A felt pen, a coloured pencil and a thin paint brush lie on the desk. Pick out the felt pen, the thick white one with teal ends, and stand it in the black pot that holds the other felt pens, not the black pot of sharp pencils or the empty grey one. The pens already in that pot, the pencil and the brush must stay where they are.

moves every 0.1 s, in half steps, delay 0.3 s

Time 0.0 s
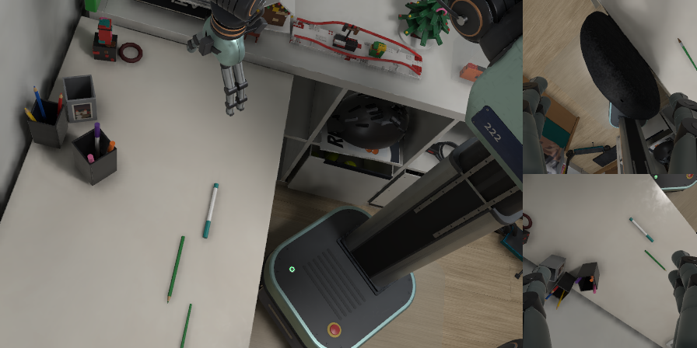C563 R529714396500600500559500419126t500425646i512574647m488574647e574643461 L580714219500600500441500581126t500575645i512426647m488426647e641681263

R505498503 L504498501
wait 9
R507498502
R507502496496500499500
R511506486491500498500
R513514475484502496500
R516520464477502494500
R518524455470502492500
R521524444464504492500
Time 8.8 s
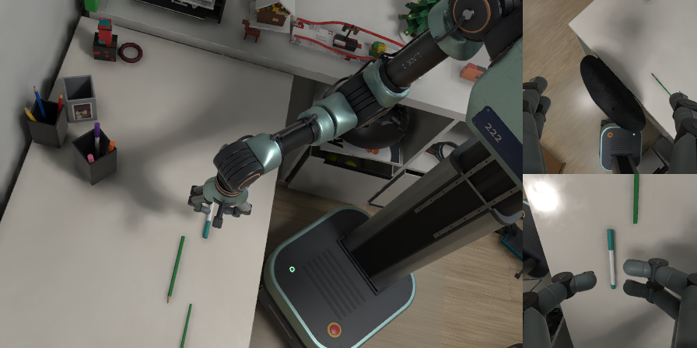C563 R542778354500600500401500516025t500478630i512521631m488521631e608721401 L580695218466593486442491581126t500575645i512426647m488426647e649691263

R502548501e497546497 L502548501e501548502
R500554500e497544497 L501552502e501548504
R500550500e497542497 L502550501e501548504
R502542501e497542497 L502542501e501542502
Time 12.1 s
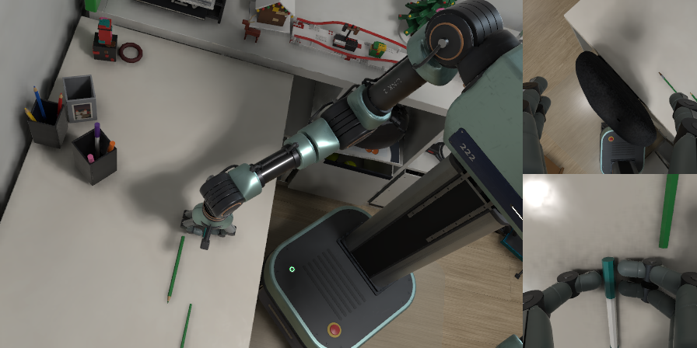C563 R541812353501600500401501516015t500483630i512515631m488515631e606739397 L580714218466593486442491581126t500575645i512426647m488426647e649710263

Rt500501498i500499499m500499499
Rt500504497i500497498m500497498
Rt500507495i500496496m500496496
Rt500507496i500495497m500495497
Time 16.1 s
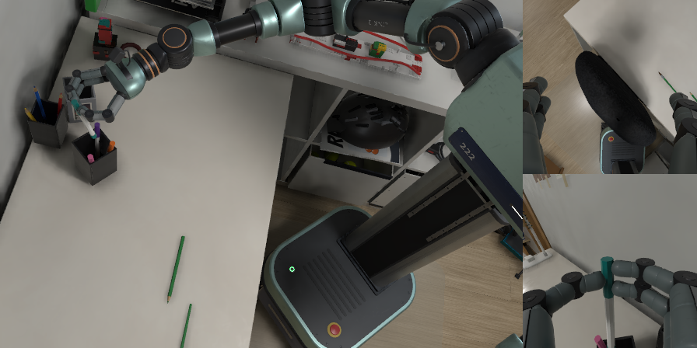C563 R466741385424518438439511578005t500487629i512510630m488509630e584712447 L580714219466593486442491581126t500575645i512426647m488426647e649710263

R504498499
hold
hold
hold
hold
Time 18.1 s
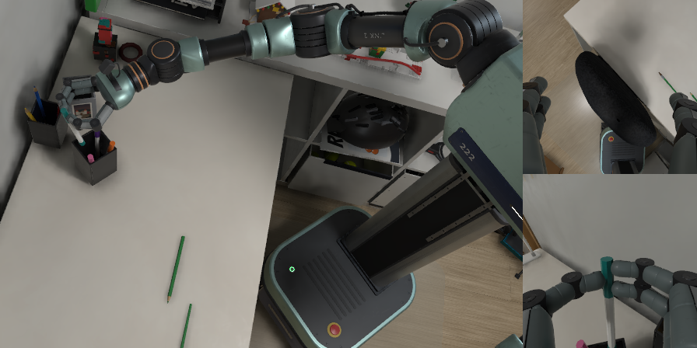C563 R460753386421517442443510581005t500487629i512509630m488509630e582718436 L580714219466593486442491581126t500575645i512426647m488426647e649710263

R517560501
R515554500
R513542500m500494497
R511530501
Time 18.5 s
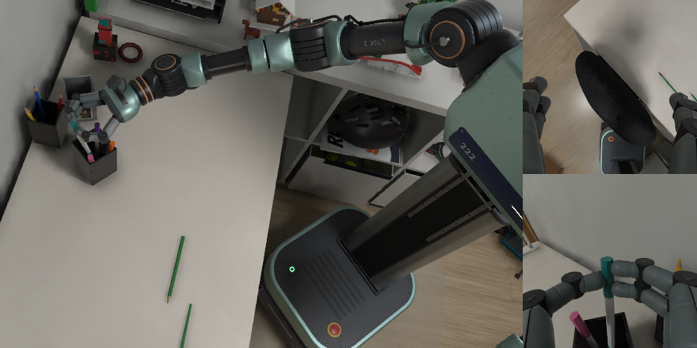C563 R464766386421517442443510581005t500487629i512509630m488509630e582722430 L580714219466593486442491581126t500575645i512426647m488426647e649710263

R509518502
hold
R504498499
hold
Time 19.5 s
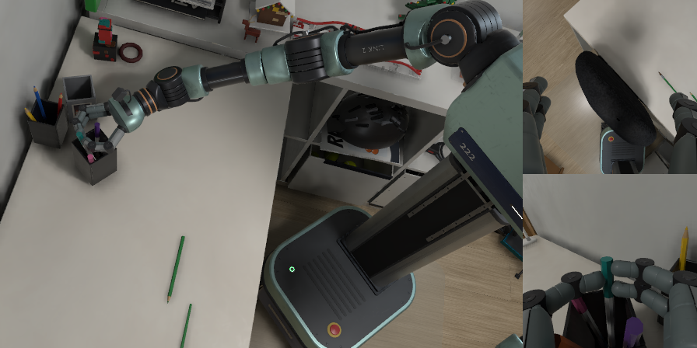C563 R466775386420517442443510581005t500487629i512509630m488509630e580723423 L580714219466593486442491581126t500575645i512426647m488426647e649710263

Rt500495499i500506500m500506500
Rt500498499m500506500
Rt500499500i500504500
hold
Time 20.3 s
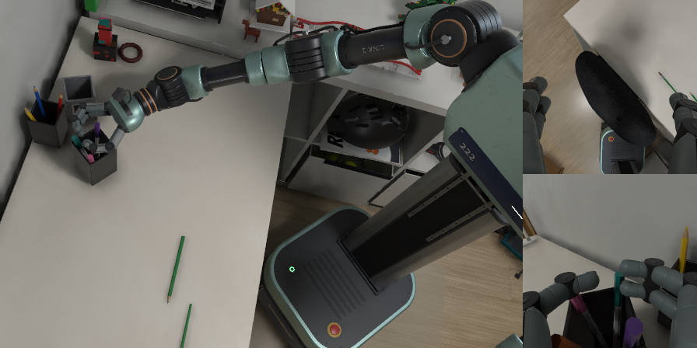C563 R466775386421517442443510581019t500481630i512517631m488517630e580723423 L580714219466593486442491581126t500575645i512426647m488426647e649710263

R503446503
R504434501
R504430499
R504434499
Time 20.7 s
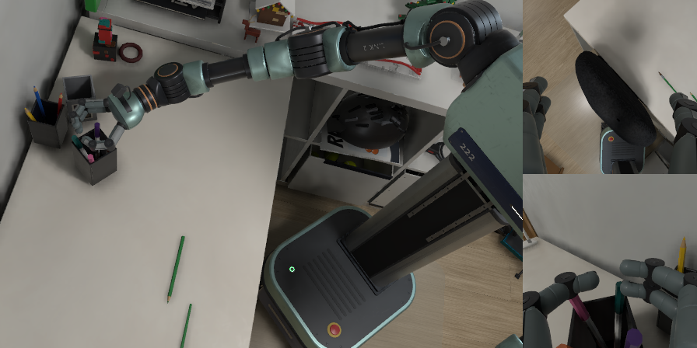C563 R466770386420517442443510581020t500481630i512518631m488517630e582723426 L580714219466593486442491581126t500575645i512426647m488426647e649710263

R504446499
R504466499
R502482499
hold
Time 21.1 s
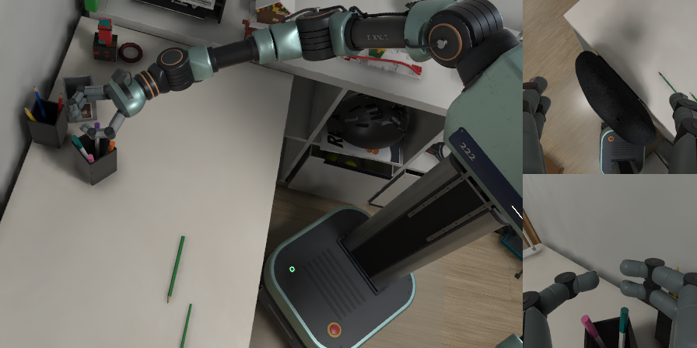C563 R466757386420517442443510581020t500481630i512518631m488517630e586720437 L580714219466593486442491581126t500575645i512426647m488426647e649710263

hold
hold
R504498499
hold
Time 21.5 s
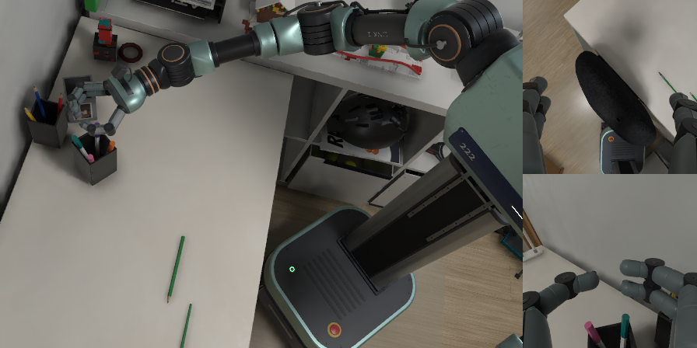C563 R466754386420517442443510581020t500481630i512518631m488517630e586719439 L580714219466593486442491581126t500575645i512426647m488426647e649710263

hold
hold
hold
hold
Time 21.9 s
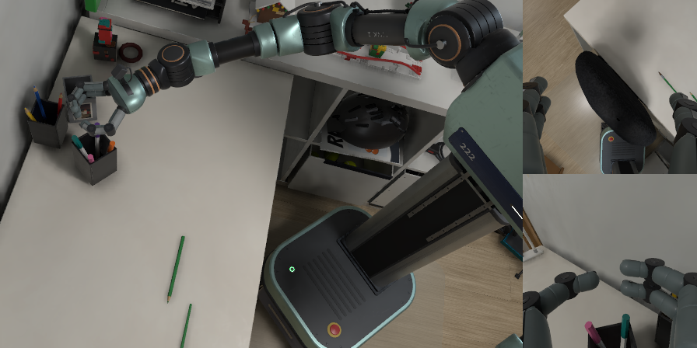C563 R466754386420517442443510581020t500481630i512518631m488517630e586719439 L580714219466593486442491581126t500575645i512426647m488426647e649710263

hold
hold
hold
hold
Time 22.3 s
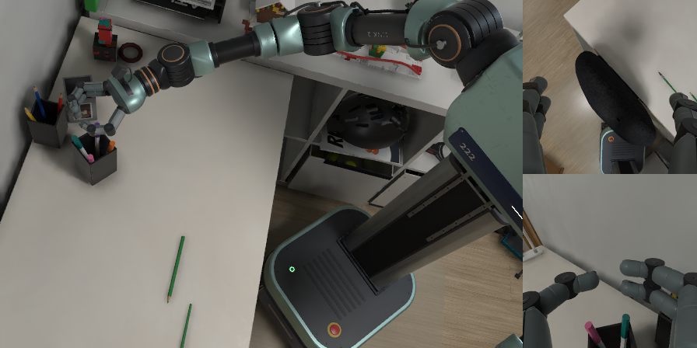C563 R466754386420517442443510581020t500481630i512518631m488517630e586719439 L580714219466593486442491581126t500575645i512426647m488426647e649710263

done
